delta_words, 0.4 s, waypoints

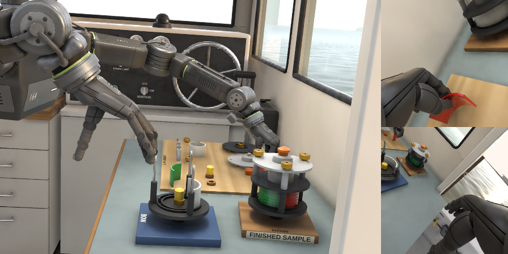R -97 198 644, 0 100 1, 97 0 23, 81, tips 13 -10 103, 18 89 104, 3 90 105, -11 90 102, -24 88 86. L 243 394 1286, 0 100 0, -88 0 48, 0, tips 12 -33 104, 20 -43 106, 6 -45 105, -8 -33 51, -18 -33 46. Base. Camera 467, 2 23 97, 100 -7 0

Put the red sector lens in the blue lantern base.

R near 1 L left 39 up 93 near 51 cw 18t502489496i498506498m499505498r500500498l500500498 B500500500
